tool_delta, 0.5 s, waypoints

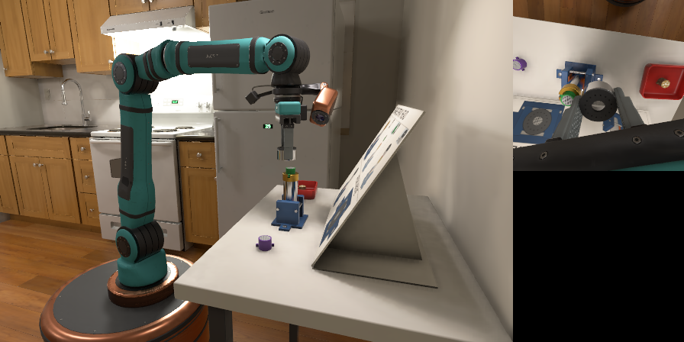R 72 127 761, 0 100 0, -3 0 100, 45. Camera 285, 0 22 98, 100 2 0

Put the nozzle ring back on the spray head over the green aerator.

R498448501499500477490
